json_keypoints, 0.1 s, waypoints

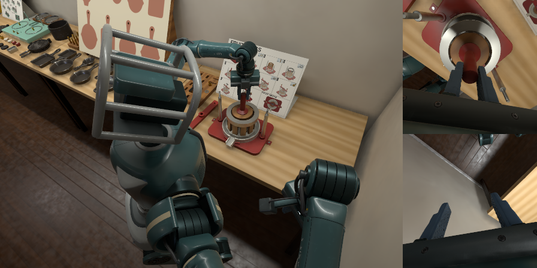R 288 -299 357, 1 1 -100, 0 100 1, 69. L 412 271 227, 1 1 -100, 94 -34 1, 23. Base. Camera 78 -414 896, 12 63 -77, 96 -28 -8
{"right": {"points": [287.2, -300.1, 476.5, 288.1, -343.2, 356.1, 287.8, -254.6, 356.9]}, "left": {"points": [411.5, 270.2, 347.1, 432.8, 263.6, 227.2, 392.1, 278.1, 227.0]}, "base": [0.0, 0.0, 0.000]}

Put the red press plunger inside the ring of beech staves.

{"right": {"points": [286.9, -300.2, 476.5, 287.9, -343.3, 356.1, 287.5, -254.7, 357.0]}, "left": {"points": [411.6, 270.3, 292.2, 421.7, 267.6, 172.2, 402.8, 274.3, 172.1]}, "base": [0.0, 0.2, 0.000]}
